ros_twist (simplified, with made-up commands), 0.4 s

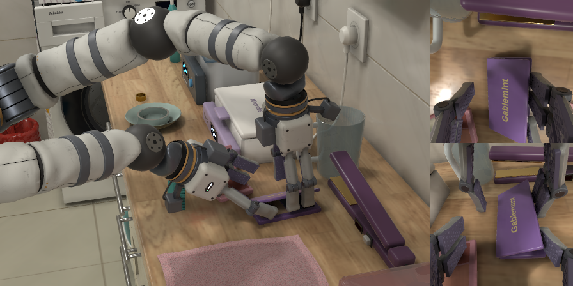R 500 309 30, 45 70 -56, 76 -62 -17, 93. L 541 340 38, -2 14 -99, 77 -63 -10, 71. Camera 985 -566 641, -48 75 -46, 85 53 -3

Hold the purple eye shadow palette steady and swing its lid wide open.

right_twist: {linear: {x: 0.001, y: -0.001, z: 0.000}, angular: {x: 0.00, y: 0.00, z: 0.00}}
right_gripper: {position: 0.093}
left_twist: {linear: {x: -0.039, y: 0.030, z: 0.065}, angular: {x: 0.03, y: 0.04, z: 0.00}}
left_gripper: {position: 0.058}
